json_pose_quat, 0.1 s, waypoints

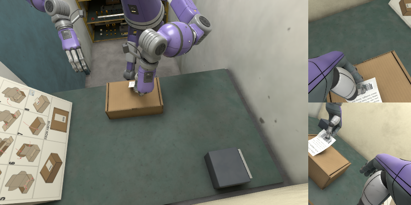R 523 -52 1036, 19 15 -97, 76 61 24, 96, tips 16 -11 123, 21 104 125, 4 104 125, -13 105 121. L 562 214 1004, -30 -49 -82, -79 -36 50, 0, tips 15 -43 123, 21 -51 125, 7 -52 123, -12 -49 122. Base. Camera 940 425 1557, -50 -18 -85, -30 95 -3
{"right": {"position": [0.523, -0.052, 1.036], "rotation": [0.054, 0.430, 0.895, 0.109], "gripper": 0.096, "thumb": [0.016, -0.011, 0.123], "index": [0.021, 0.104, 0.125], "middle": [0.004, 0.104, 0.125], "ring": [-0.013, 0.105, 0.121]}, "left": {"position": [0.562, 0.214, 1.004], "rotation": [0.300, 0.824, -0.480, -0.009], "gripper": 0.000, "thumb": [0.015, -0.043, 0.123], "index": [0.021, -0.051, 0.125], "middle": [0.007, -0.052, 0.123], "ring": [-0.012, -0.049, 0.122]}, "base": [0.000, 0.000, 0.000]}

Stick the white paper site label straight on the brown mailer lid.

{"right": {"position": [0.523, -0.051, 1.036], "rotation": [0.054, 0.432, 0.894, 0.109], "thumb": [0.016, -0.011, 0.124], "index": [0.021, 0.103, 0.125], "middle": [0.005, 0.103, 0.126]}, "left": {"position": [0.579, 0.221, 0.979], "rotation": [0.298, 0.825, -0.481, -0.008], "thumb": [0.015, -0.041, 0.123], "index": [0.021, -0.053, 0.125], "middle": [0.002, -0.053, 0.123]}, "base": [0.000, -0.001, 0.001]}
